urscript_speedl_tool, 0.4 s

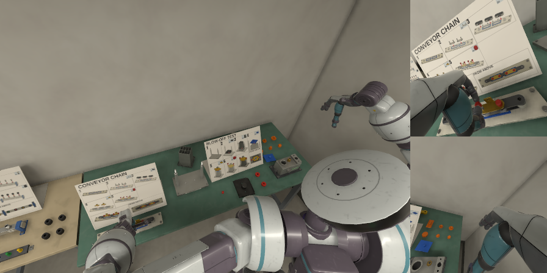R 697 672 793, 0 100 0, 6 0 100, 119, tips 21 -14 152, 30 130 154, 6 130 155. L -394 1099 355, 0 100 0, 58 0 -82, 2, tips 24 -41 133, 27 -73 135, 9 -56 79. Base. Camera 2012, 1 73 68, 100 -1 0

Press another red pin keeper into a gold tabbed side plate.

speedl(in_tool([0.000, 0.000, 0.000, 0.00, 0.00, 0.00]), a=5) # right
rq_move(0) # right
set_thumb([0.000, 0.000, 0.000]) # right
set_index([0.000, 0.000, 0.000]) # right
set_middle([0.000, 0.000, 0.000]) # right
speedl(in_tool([0.000, 0.001, 0.024, 0.00, 0.00, 0.00]), a=5) # left
rq_move(255) # left
set_thumb([0.000, 0.000, 0.000]) # left
set_index([0.000, 0.000, 0.000]) # left
set_middle([0.000, 0.000, 0.000]) # left
set_base([0.000, 0.000, 0.000])
